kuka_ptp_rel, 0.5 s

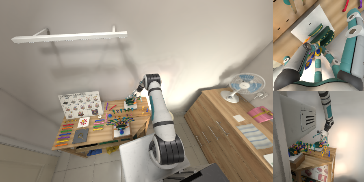R joints 12 71 70 35 44 -27, 700 -35 117, 9 40 -91, 98 -21 0, 2, tips 0 -8 146, 101 -33 138, 7 7 148, -7 7 147, -104 -34 137. Torso joints 873. Base. Camera 19 161 1038, 63 -22 -74, -32 -95 0

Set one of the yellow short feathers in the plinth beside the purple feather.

PTP_REL {A1 -0.50, A2 1.32, A3 -1.03, A4 0.15, A5 -0.30, A6 0.25}
GRIP(0.0)
